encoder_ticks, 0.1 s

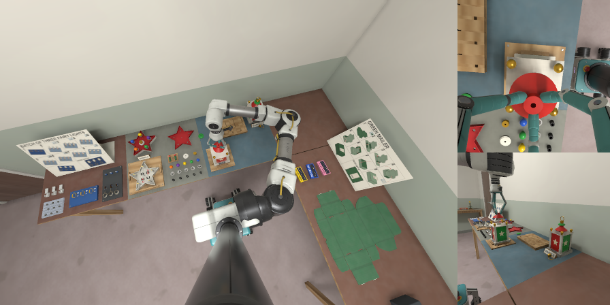R joints 84 37 -80 108 -94 97 97, 437 -67 243, 0 0 -100, -90 44 0, 22, tips 0 -17 199, 14 8 199, -16 9 199. Torso joints 420. Base. Camera 39 -22 1139, 35 -10 -93, -28 -96 0
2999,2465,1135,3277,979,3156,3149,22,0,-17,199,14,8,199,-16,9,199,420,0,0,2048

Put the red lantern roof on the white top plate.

2997,2465,1134,3278,977,3154,3150,7,0,-8,196,1,2,194,-2,0,194,420,0,0,2048
